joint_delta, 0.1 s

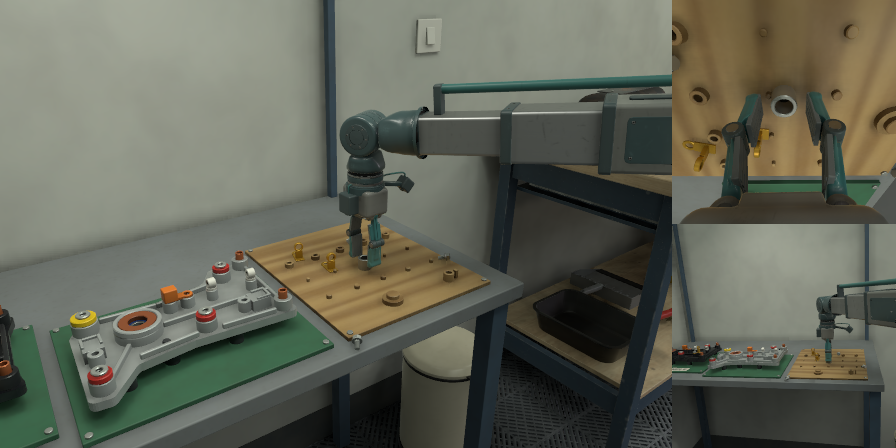R joints 60 85 110 110 0 -85 -62, 388 -587 29, 0 0 -100, -4 100 0, 42. Torso joints 657. Base. Camera 916 139 464, -50 -78 -38, -84 55 -1

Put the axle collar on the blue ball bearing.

R500499500500500501500460 B500500500
